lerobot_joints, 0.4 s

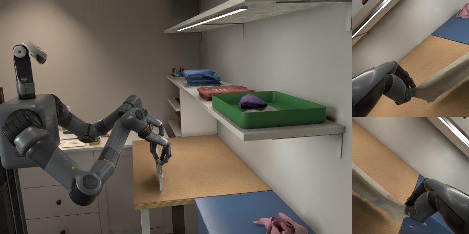R joints 38 28 -41 116 18 -100 59, 561 -56 986, -1 0 -100, 100 -3 -1, 0, tips 16 34 123, 24 49 124, 6 52 124, -13 48 121. L joints 25 42 -21 122 29 -92 41, 572 202 998, 1 1 -100, -100 4 -1, 0, tips 17 -38 122, 24 -53 124, 6 -48 125, -13 -48 120. Torso joints 658. Base. Camera 420 -1340 1463, 16 96 -22, 98 -17 -4
{"right_j1.pos": 38.2, "right_j2.pos": 28.0, "right_j3.pos": -40.9, "right_j4.pos": 116.3, "right_j5.pos": 18.3, "right_j6.pos": -100.2, "right_j7.pos": 58.6, "right_grip.pos": 0, "right_thumb_x.pos": 16.1, "right_thumb_y.pos": 34.5, "right_thumb_z.pos": 123.2, "right_index_x.pos": 23.6, "right_index_y.pos": 48.5, "right_index_z.pos": 124.3, "right_middle_x.pos": 5.6, "right_middle_y.pos": 52.2, "right_middle_z.pos": 124.3, "right_ring_x.pos": -12.6, "right_ring_y.pos": 47.6, "right_ring_z.pos": 121.0, "left_j1.pos": 25.5, "left_j2.pos": 41.6, "left_j3.pos": -21.4, "left_j4.pos": 122.4, "left_j5.pos": 29.2, "left_j6.pos": -92.2, "left_j7.pos": 40.5, "left_grip.pos": 0, "left_thumb_x.pos": 17.2, "left_thumb_y.pos": -38.2, "left_thumb_z.pos": 122.3, "left_index_x.pos": 24.0, "left_index_y.pos": -52.7, "left_index_z.pos": 123.9, "left_middle_x.pos": 5.6, "left_middle_y.pos": -48.4, "left_middle_z.pos": 125.1, "left_ring_x.pos": -12.6, "left_ring_y.pos": -47.8, "left_ring_z.pos": 120.5, "t1.pos": 657.7, "forward.pos": 0.0, "left.pos": 0.0, "turn_left.pos": 0.0}

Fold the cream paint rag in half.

{"right_j1.pos": 37.5, "right_j2.pos": 27.7, "right_j3.pos": -40.5, "right_j4.pos": 118.7, "right_j5.pos": 19.0, "right_j6.pos": -103.0, "right_j7.pos": 59.1, "right_grip.pos": 0, "right_thumb_x.pos": 21.0, "right_thumb_y.pos": 65.1, "right_thumb_z.pos": 109.9, "right_index_x.pos": 21.6, "right_index_y.pos": 29.6, "right_index_z.pos": 115.3, "right_middle_x.pos": 5.6, "right_middle_y.pos": 43.5, "right_middle_z.pos": 120.0, "right_ring_x.pos": -12.8, "right_ring_y.pos": 47.5, "right_ring_z.pos": 121.0, "left_j1.pos": 24.4, "left_j2.pos": 41.8, "left_j3.pos": -20.2, "left_j4.pos": 124.7, "left_j5.pos": 31.0, "left_j6.pos": -94.9, "left_j7.pos": 40.9, "left_grip.pos": 0, "left_thumb_x.pos": 20.2, "left_thumb_y.pos": -64.7, "left_thumb_z.pos": 110.1, "left_index_x.pos": 23.1, "left_index_y.pos": -38.2, "left_index_z.pos": 117.4, "left_middle_x.pos": 5.6, "left_middle_y.pos": -37.7, "left_middle_z.pos": 119.2, "left_ring_x.pos": -12.8, "left_ring_y.pos": -47.9, "left_ring_z.pos": 120.5, "t1.pos": 657.7, "forward.pos": -0.2, "left.pos": 0.0, "turn_left.pos": 0.0}
